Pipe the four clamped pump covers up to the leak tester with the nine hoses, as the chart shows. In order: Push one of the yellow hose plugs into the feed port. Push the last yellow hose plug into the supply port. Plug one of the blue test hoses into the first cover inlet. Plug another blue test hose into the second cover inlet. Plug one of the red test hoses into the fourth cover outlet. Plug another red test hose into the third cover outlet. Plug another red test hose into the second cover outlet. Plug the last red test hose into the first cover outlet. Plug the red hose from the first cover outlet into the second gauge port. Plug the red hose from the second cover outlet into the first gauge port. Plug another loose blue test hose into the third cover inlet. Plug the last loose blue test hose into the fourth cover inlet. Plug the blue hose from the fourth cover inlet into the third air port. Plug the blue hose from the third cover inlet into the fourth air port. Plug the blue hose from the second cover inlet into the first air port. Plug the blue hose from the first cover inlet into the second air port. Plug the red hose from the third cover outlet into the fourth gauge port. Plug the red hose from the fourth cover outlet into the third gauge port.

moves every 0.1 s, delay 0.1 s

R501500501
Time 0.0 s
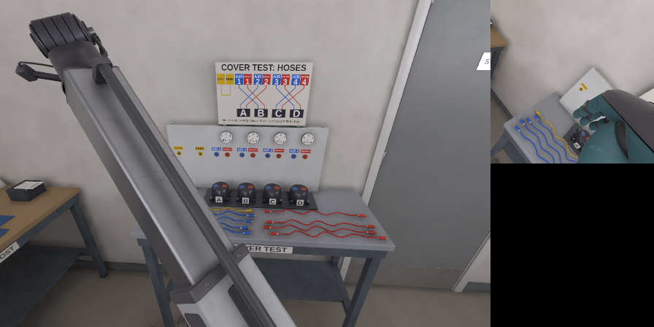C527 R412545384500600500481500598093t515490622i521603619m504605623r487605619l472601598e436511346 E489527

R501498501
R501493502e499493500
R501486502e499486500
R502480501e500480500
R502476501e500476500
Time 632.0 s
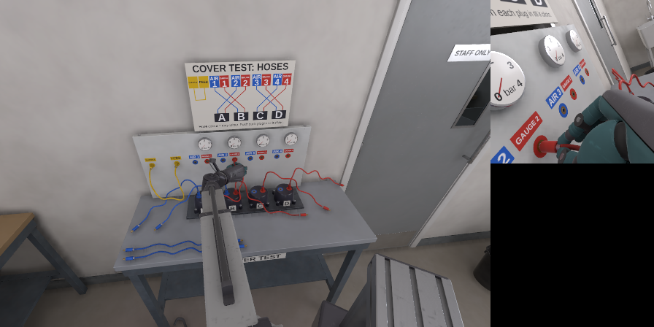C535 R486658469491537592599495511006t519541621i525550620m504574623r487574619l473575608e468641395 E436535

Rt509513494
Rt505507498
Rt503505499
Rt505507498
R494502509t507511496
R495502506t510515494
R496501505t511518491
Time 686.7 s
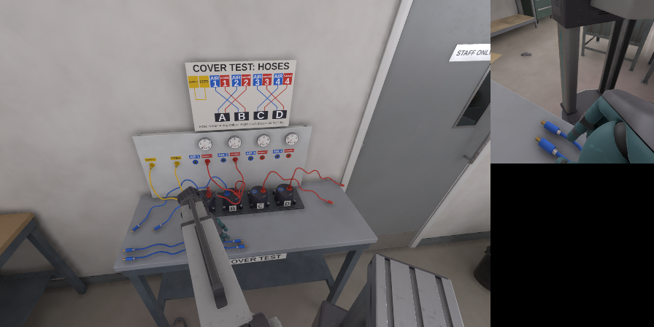C535 R478692399547582532532518407008t515529622i515567623m506537587r492531578l481532571e452643385 E436535

R498505500494498495500
hold
R499500500500500500500
hold
R500501501
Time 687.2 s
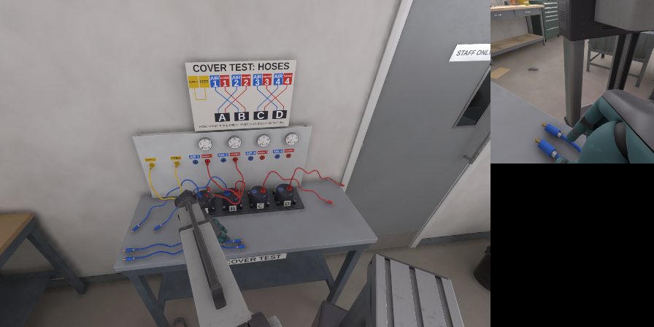C535 R478694399553581527538506408008t515529622i515567623m506537587r492531578l481532571e448649388 E436535

R505506502498502501500
R511511502497503501500
R516516503496504502500
R517517503495505502500
R513516503496504501500
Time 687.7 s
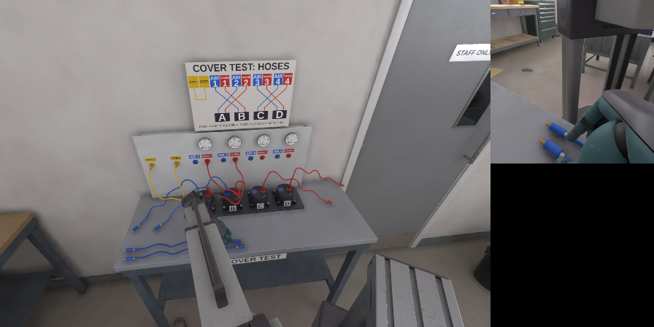C535 R484700399552583521533503406008t515529622i515567623m506537587r492531578l481532571e453652391 E436535

R508514502497503500500
R504512501498502500500
R503510501498501499500
hold
hold
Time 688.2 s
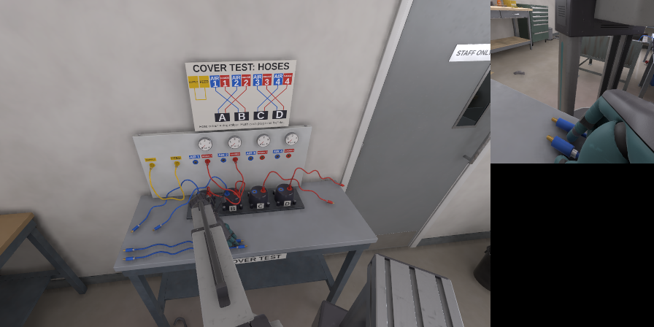C535 R487706400553584514529498404007t517530622i515567623m506537587r492531578l481532571e457659396 E436535

Rt497498500
Rt496497500
Rt496500501i500498500
Rt497502501i501494499
R500501500500500499500
R500502500t497503500
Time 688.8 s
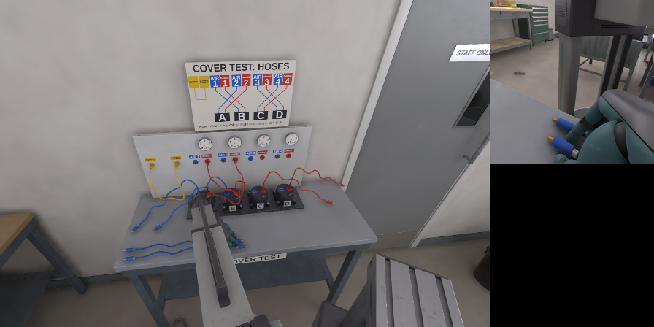C535 R487706400553584515529498404004t518531622i516563622m506537587r492531578l481532571e457659396 E436535

Rt497504500i500501500
Rt497504500i499503501
R500503501t497504500
Rt497505500
R500503500i501498500
